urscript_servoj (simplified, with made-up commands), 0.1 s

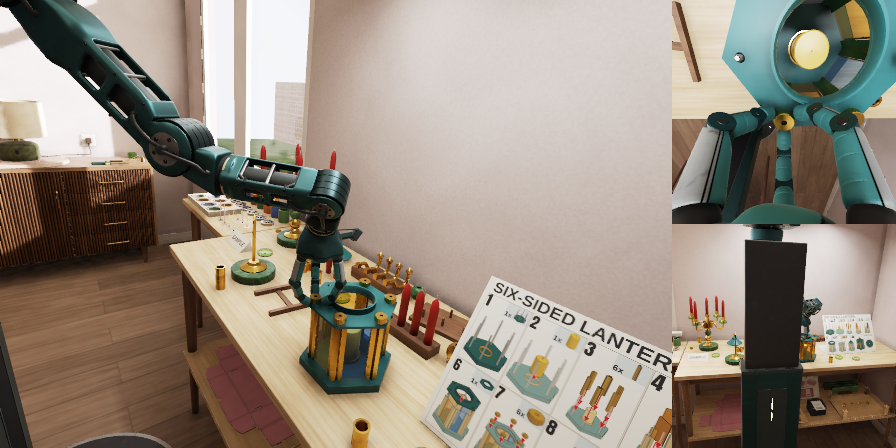R joints 46 41 47 39 -98 75, 470 -301 171, 0 0 -100, -48 -88 0, 26, tips 0 -21 153, 19 11 153, -19 11 153. Torso joints 832. Base. Camera 110 -814 544, 58 75 -33, 81 -58 9
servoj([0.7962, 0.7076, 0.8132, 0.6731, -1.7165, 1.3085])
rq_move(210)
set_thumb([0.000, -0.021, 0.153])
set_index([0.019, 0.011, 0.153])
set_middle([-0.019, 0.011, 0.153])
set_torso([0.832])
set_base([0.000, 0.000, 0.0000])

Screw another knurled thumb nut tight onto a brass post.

servoj([0.7969, 0.7066, 0.8159, 0.6746, -1.7126, 1.3148])
rq_move(245)
set_thumb([0.000, -0.017, 0.152])
set_index([0.013, 0.008, 0.151])
set_middle([-0.014, 0.008, 0.151])
set_base([0.000, 0.000, -0.0002])
